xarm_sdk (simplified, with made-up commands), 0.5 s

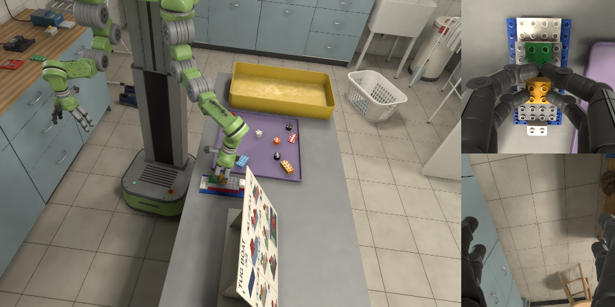R 427 -166 107, 0 0 -100, 0 100 0, 126, tips 18 -74 147, 18 74 147, -18 74 147, -18 -74 147. L 489 513 74, 3 -15 -99, -99 -14 -1, 1, tips 18 10 144, 18 -6 142, -18 -17 146, -18 17 146. Base. Camera 1300 673 1044, -69 -11 -71, -24 97 8
right.set_servo_cartesian([427.4, -166.5, 107.1, -179.9, -0.1, 180.0])
right.set_gripper_position(850)
right.move_thumb(18.4, -73.8, 146.7)
right.move_index(18.4, 73.6, 146.7)
right.move_middle(-18.4, 73.6, 146.7)
right.move_ring(-18.4, -73.6, 146.7)
left.set_servo_cartesian([489.4, 512.7, 74.2, -179.2, -8.9, -82.2])
left.set_gripper_position(3)
left.move_thumb(18.5, 10.2, 144.0)
left.move_index(18.4, -6.3, 142.4)
left.move_middle(-18.4, -16.8, 146.0)
left.move_ring(-18.4, 17.3, 145.9)
base.move(0.0, 0.0, 0.0)

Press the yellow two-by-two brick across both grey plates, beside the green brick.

right.set_servo_cartesian([427.3, -166.1, 107.1, -179.9, -0.1, 180.0])
left.set_servo_cartesian([489.4, 513.3, 66.9, -179.2, -8.9, -82.1])
left.set_gripper_position(1)
left.move_thumb(18.4, 9.9, 143.7)
left.move_index(18.4, -6.1, 142.5)
left.move_middle(-18.4, -6.9, 142.6)
left.move_ring(-18.4, 6.6, 141.9)
base.move(0.2, 0.1, 0.0)
